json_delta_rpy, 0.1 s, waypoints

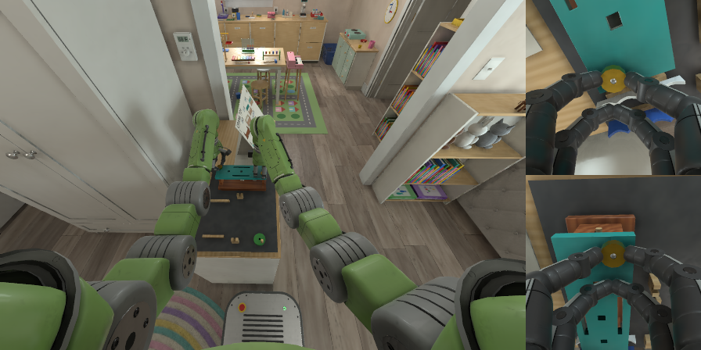R 636 22 120, 0 7 -100, -100 0 0, 16, tips 18 -16 146, 18 17 145, -18 3 145, -18 -6 145. L 679 231 120, 2 7 -100, -92 39 1, 17, tips 19 16 145, 18 -17 145, -18 -4 145, -18 5 145. Base. Camera 124 -8 752, 62 2 -79, 2 -100 -1

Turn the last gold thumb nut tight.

{"right": {"position": {"x": 12.1, "y": -5.8, "z": 0.0}, "rotation": {"roll": -0.1, "pitch": -0.2, "yaw": -47.0}, "grip": 0.02, "thumb": {"thumb_x": 0.4, "thumb_y": 28.9, "thumb_z": -16.3}, "index": {"index_x": 0.0, "index_y": -39.7, "index_z": -25.3}, "middle": {"middle_x": 0.0, "middle_y": -38.4, "middle_z": -31.1}, "ring": {"ring_x": 0.0, "ring_y": 38.0, "ring_z": -28.0}}, "left": {"position": {"x": 10.2, "y": -11.8, "z": 2.0}, "rotation": {"roll": -0.2, "pitch": 0.2, "yaw": -54.0}, "grip": 0.03, "thumb": {"thumb_x": -0.2, "thumb_y": -28.1, "thumb_z": -16.3}, "index": {"index_x": 0.0, "index_y": 39.0, "index_z": -24.6}, "middle": {"middle_x": 0.0, "middle_y": 38.1, "middle_z": -30.3}, "ring": {"ring_x": 0.0, "ring_y": -37.2, "ring_z": -29.1}}, "base": {"forward": 0.5, "left": -0.2, "turn_left": -0.1}}
